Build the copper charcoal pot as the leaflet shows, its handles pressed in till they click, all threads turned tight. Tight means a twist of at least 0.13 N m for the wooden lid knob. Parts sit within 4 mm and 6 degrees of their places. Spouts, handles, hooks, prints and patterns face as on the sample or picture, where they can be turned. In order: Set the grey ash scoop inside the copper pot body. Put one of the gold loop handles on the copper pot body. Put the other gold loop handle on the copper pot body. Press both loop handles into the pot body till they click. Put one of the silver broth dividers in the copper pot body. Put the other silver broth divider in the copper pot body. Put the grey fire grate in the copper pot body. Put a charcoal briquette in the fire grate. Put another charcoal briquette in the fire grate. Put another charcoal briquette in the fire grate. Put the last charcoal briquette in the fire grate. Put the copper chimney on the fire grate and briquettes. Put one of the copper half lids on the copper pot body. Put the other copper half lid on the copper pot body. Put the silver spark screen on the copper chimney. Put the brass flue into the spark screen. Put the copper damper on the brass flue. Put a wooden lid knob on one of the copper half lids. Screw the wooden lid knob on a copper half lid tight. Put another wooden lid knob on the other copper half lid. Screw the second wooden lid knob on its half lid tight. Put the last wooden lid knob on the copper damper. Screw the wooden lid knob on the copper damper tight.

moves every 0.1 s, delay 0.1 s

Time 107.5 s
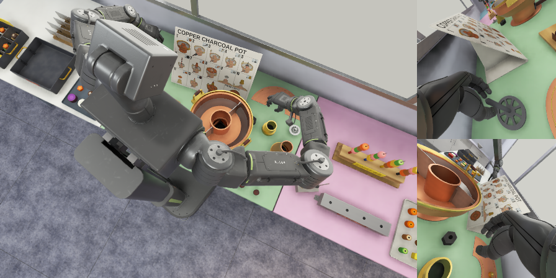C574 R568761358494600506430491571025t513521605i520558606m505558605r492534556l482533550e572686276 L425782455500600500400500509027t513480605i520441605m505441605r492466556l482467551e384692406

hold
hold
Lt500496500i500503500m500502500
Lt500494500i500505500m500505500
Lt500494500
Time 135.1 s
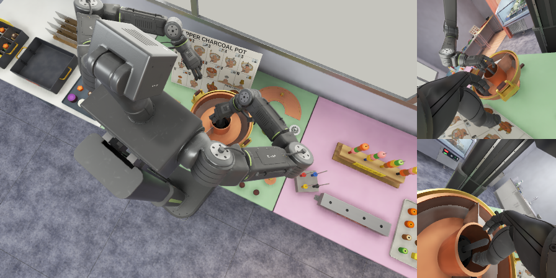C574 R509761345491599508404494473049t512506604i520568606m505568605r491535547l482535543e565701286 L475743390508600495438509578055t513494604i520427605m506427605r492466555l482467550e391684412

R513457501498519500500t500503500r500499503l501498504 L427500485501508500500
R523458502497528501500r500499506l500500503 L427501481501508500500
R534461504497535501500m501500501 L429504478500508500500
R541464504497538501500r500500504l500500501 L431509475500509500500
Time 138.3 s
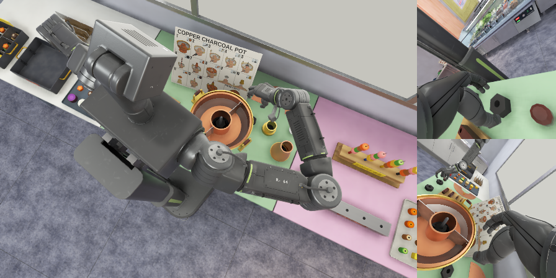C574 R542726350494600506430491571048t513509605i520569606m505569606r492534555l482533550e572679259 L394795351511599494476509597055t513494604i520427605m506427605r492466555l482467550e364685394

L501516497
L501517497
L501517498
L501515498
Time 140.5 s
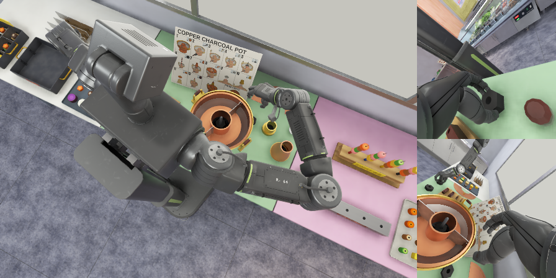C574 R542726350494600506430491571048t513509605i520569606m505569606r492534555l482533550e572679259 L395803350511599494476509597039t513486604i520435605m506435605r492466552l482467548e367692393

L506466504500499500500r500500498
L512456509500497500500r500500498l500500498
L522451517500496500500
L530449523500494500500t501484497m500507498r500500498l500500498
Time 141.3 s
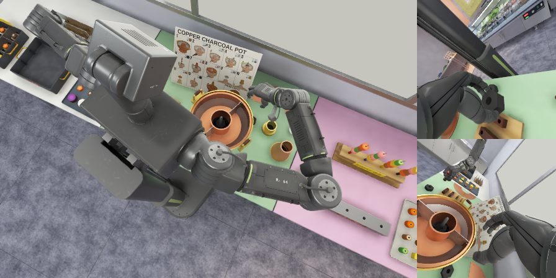C574 R542726350494600506430491571048t513509605i520569606m505569606r492534555l482533550e572679259 L407777360511599495468508595038t513487604i520436605m505436605r492467549l482467544e360673393

L543453530500493499500
L544454529500493500500
L548456528500493500500r500499499l500499499
L551459525500493500500
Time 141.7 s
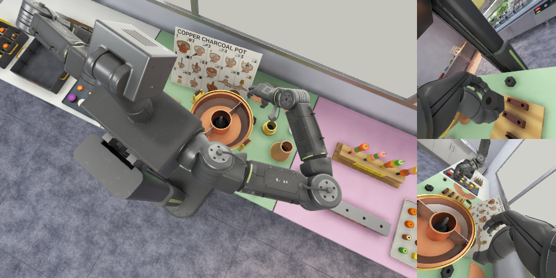C574 R542726350494600506430491571048t513509605i520569606m505569606r492534555l482533550e572679259 L421762370511599496461508592038t513487604i520436605m505436605r491466548l482466544e358667392

L556463522500493499500
L559468518500493499500
L564476512500493499500e532521527
L567484505500493499500e541525530
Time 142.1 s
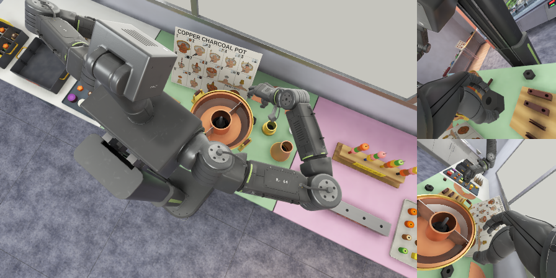C574 R542726350494600506430491571048t513509605i520569606m505569606r492534555l482533550e572679259 L439749378511599497454508588038t513487604i520436605m505436605r491465547l482465543e362670396

L568491497500494500500e549526532
L568496489500494500500
L567499481500493499500
L565500474500493499500
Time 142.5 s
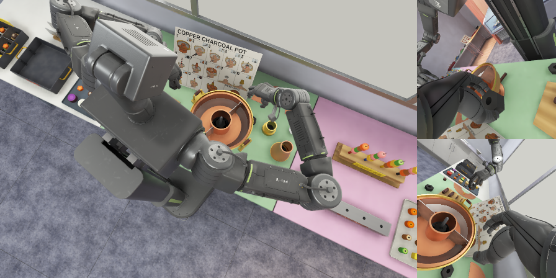C574 R542726350494600506430492571048t513509605i520569606m505569606r492534555l482533550e572679259 L461745379511599497448508585038t513487604i520436605m505436605r491465547l482465543e377679407

L562500466500493499500
L559500461500493499500
L556501456500493499500
L553502453500493499500
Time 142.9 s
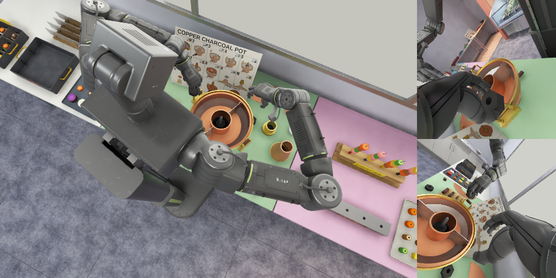C574 R542726350494600506430492571048t513509605i520569606m505569606r492534555l482533550e572679259 L484746368511599498441508580038t513487604i520436605m505436605r491465547l482465543e402690413

L551503451500493499500
L549504451500493498500
L543507456500494498500t500484497r500499500e555526485
L535511463500495499500
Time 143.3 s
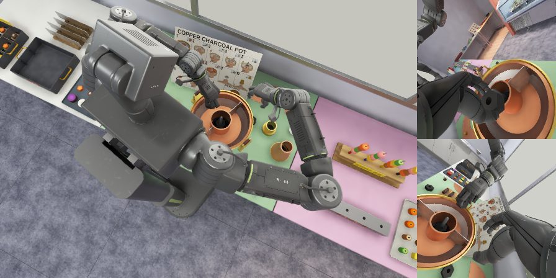C574 R543726350494600506430491571048t513509605i520569606m505569606r492534555l482533550e572679259 L501747353512599499435508575038t513487604i520436605m505436605r491465547l482465543e422699410

L523515475
L512517486
L504514494
hold
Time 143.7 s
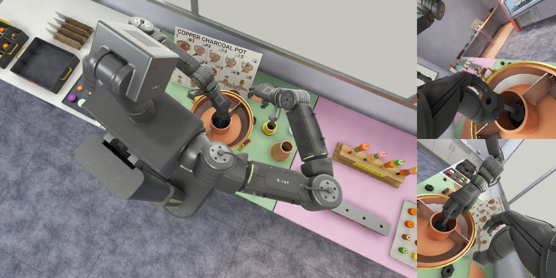C574 R543726350494600506430491571048t513509605i520569606m505569606r492534555l482533550e572679259 L510751346511599500432508573038t512487604i520436605m505436605r492464547l482465543e430703407

hold
hold
hold
hold
hold
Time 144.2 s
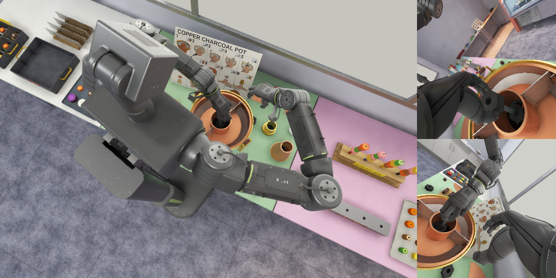C574 R543726350494600506430491571048t513509605i520569606m505569606r492534555l482533550e572679259 L510753345512599500432508573038t512487604i520436605m505436605r492464547l482465543e430705406

L497499500
hold
hold
hold
hold
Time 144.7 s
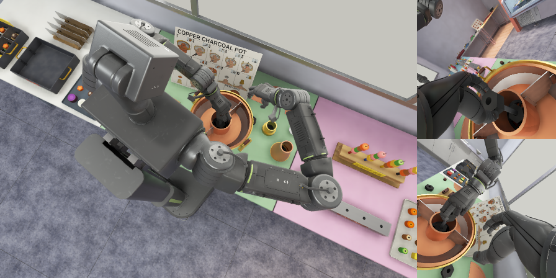C574 R543726350494600506430491571048t513509605i520569606m505569606r492534555l482533550e572679259 L510753345512599500432509573038t512487604i520436605m505436605r492464547l482465543e430705406

L499501500500499500500
L499503500500498500500
L499507500
L498509500
L498511499
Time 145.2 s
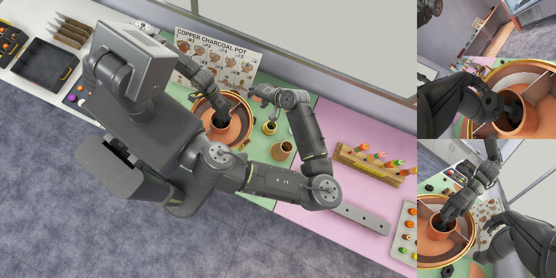C574 R543726350494600506430491571048t513509605i520569606m505569606r492534555l482533550e572679259 L510754345512599500431508572038t512487604i520436605m505436605r492464547l482465543e429705406

L498513499
L499517500
L499521500
L499524500
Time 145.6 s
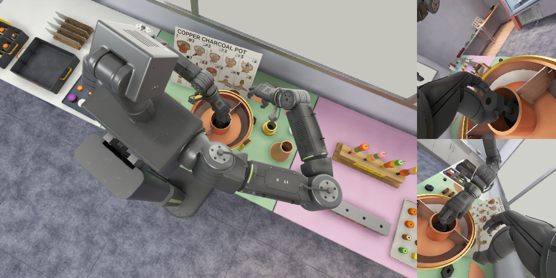C574 R543726350494600506430491571048t513509605i520569606m505569606r492534555l482533550e572679259 L510760345512599500431508572038t512487604i520436605m505436605r492464547l482465543e429708404

L499525500
L498524500
L498521499
L498516500
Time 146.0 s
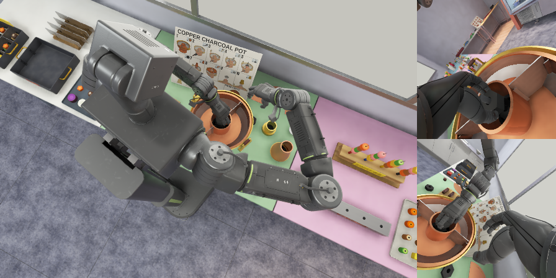C574 R543726350494600506430491571048t513509605i520569606m505569606r492534555l482533550e572679259 L510768345512599500431508572038t512487604i520436605m505436605r492464547l482465543e428711402

L499512500
L499507500
Lt502484497
hold
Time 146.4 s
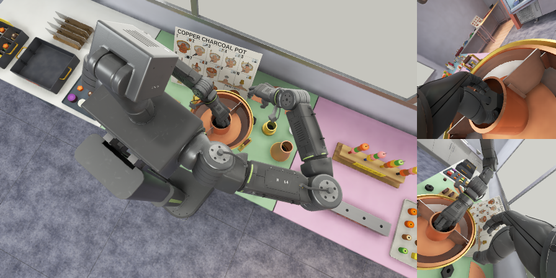C574 R543726350494600506430491571048t513509605i520569606m505569606r492534555l482533550e572679259 L510771345512599500431508572038t512487604i520436605m505436605r492464547l482465543e428712401

hold
Lt501488498i499506499m500505499
L499499499500501500500t500496500i500502500m500502500
Lt500501500i500499500m500499500
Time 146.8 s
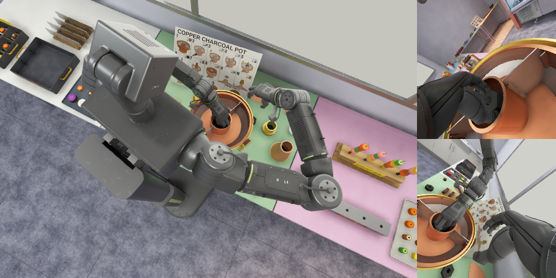C574 R543726350494600506430491571048t513509605i520569606m505569606r492534555l482533550e572679259 L510771345512599500431508572039t512487604i519436605m505436605r492464547l482465543e428712401

L499497500500500500500t500501500i500499500m500499500
L498490500t500501500i500498500m500498500
L498480500t500502500i500497500m500497500
L499471499t500503500i500496500m500496500
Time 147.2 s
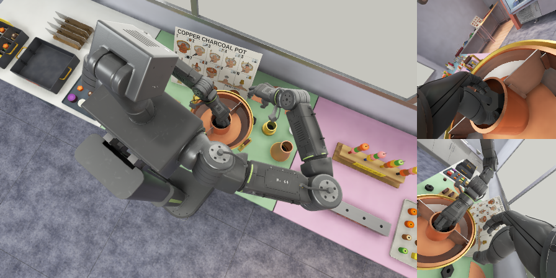C574 R543726350494600506430491571048t513509605i520569606m505569606r492534555l482533550e572679259 L510770345512599500431508572043t512489605i520434606m505434606r492464547l482465543e428712402

L499464499t500502500r500500501l500501503
L499460499r500502505
L498459503500499500500r500501504l501502505
L496463519500496500500l500501503
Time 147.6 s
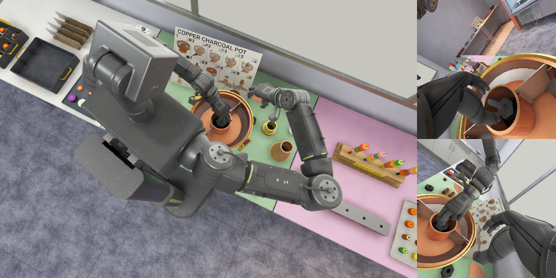C574 R543726350494600506430491571048t513509605i520569606m505569606r492534555l482533550e572679259 L510758345512599500431508572048t512491605i520430606m505430606r492466550l482466545e429708404

L493470538500493500500r500500502l500500502
L489480555500490500500l500500501
L484488563500489500500r500500502l500500501
L475494562500488500500r500500502l500500501e453475513
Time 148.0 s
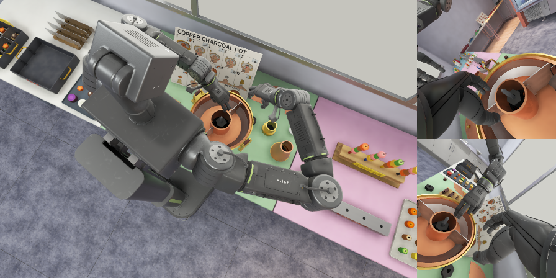C574 R543726350494600506430491571048t513509605i520569606m505569606r492534555l482533550e572679259 L507749360512599501424508565048t512491605i520430606m505430606r492466553l482467548e420700410

L464497557500488500500l500500501
L452498548500488500500r500500502
L443499540501488500500l501500501
L437499531500488500500r500501501
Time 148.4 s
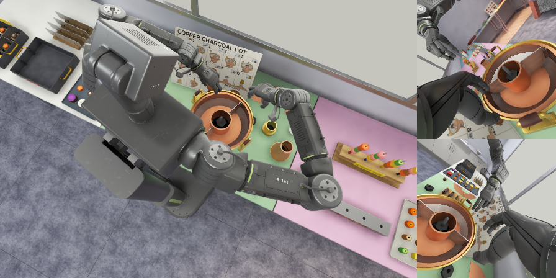C574 R543726350494600506430491571048t513509605i520569606m505569606r492534555l482533550e572679259 L496748376512599502417509555048t512491605i520430606m505430606r492466555l481467549e406694412

L434500524500488500500
L432501518500488500500
L431503513500488500500l500501500
L431506506500489500500
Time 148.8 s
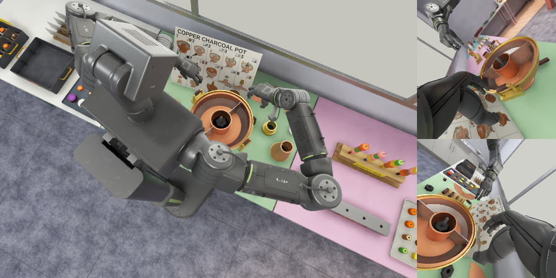C574 R542726350494600506430491571048t513509605i520569606m505569606r492534555l482533550e572679259 L474748384512599504410509543048t512491605i520430606m505430606r492467556l482467550e382685408

L431510498500489501500
L434516488500488501500
L439522479500488501500
L449524472500489501500
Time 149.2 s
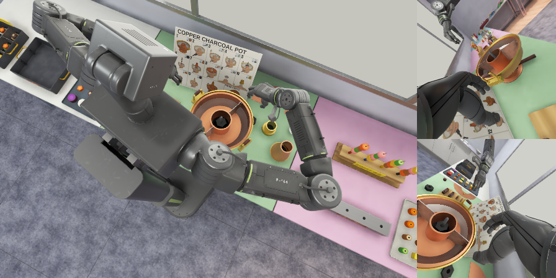C574 R542726350494600506430491571048t513509605i520569606m505569606r492534555l482533550e572679259 L450753383511599506405509529048t512491605i520430606m505430606r492467555l482468550e361671395

L459525468500491500500
L466525465500492500500
L471528460500491500500
L473531454500490500500
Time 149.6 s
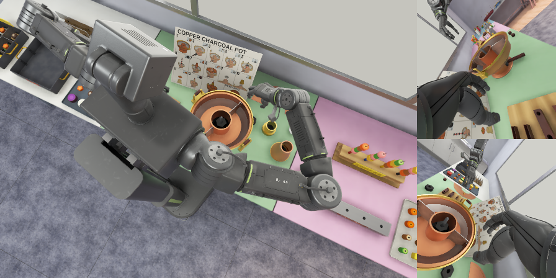C574 R542726350494600506430491571048t513509605i520569606m505569606r492534555l482533550e572679259 L437762372510599507402508519048t512491605i520430606m505430606r492467555l482468550e358669392

L476533449500489499500
L478535446500489499500e512543502
L479536445500488499500e515552498
L480537444500488499500e517557494
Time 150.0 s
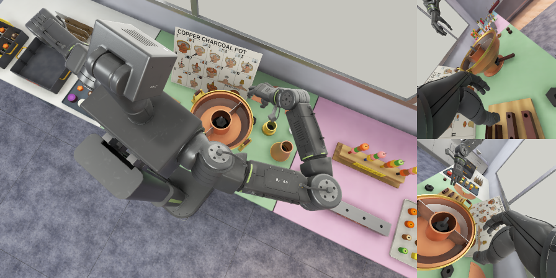C574 R542726350494600506430491571048t513509605i520569606m505569606r492534555l482533550e572679259 L429773355509599508401509506048t512491605i520430606m505430606r492467555l482468550e362682393

L480538445500489500500
L481538447500489500500
L484536456500491500500
L488532465500493500500
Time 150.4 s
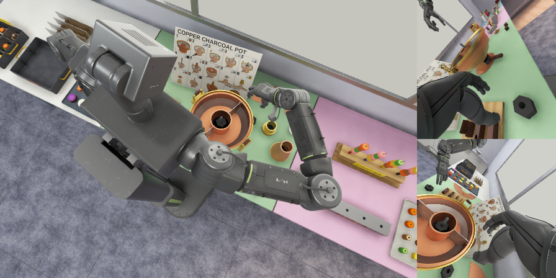C574 R542726350494600506430491571048t513509605i520569606m505569606r492534555l482533550e572679259 L424784340509599509401509494048t512491605i520430606m505430606r492467555l482468550e366697389

L493528479
L497522489
L499515496
hold
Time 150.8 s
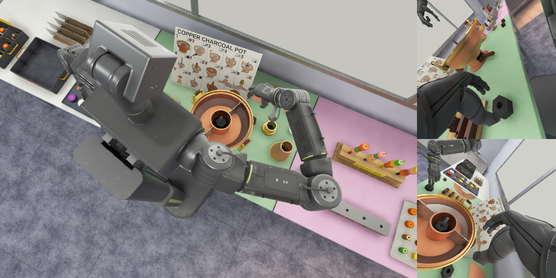C574 R542726350494600506430491571048t513509605i520569606m505569606r492534555l482533550e572679259 L422794333509599510401510490048t512491605i520430606m505430606r492467555l482468550e369709383

hold
L499500500
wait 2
L500505500500499500500t500503500i500496500m500497500
L500511500
